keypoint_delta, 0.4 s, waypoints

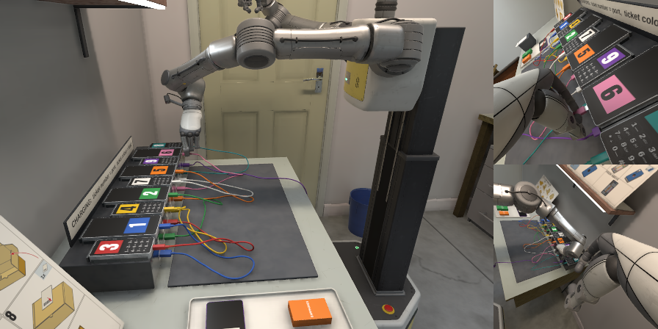R 23 -32 1288, 13 98 -12, -71 0 -70, 12, tips 16 31 122, 18 71 124, 7 47 80, -11 44 71. L -198 408 981, -4 100 3, -12 -4 99, 0, tips 18 -40 122, 19 -62 123, 7 -49 67, -11 -47 60. Base. Camera 487, 0 41 91, 100 0 0

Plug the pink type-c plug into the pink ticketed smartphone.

R500500500496500497503500503t500499500i500500500m500500500r500500500 L493500499t501477488i505521486m500500500r500500500
